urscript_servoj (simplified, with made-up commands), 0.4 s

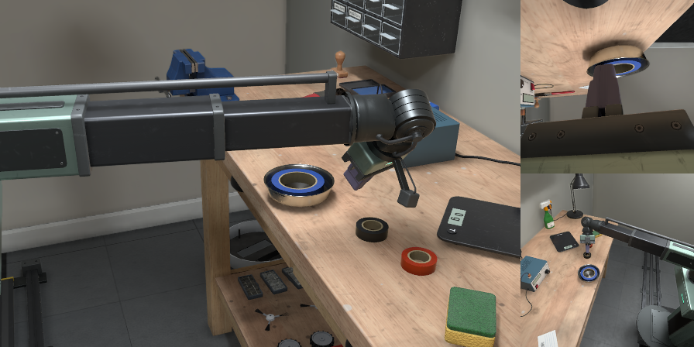R joints 11 174 174 31 -106 65, 750 -47 96, -18 54 -82, -95 -32 0, 0. Torso joints 656. Camera 253 -936 610, 30 84 -45, 94 -34 0
servoj([0.1953, 0.174, 0.174, 0.5398, -1.8576, 1.1266])
rq_move(255)
set_torso([0.656])

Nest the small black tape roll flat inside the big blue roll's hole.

servoj([0.2715, 0.188, 0.188, 0.7069, -1.9245, 1.1831])
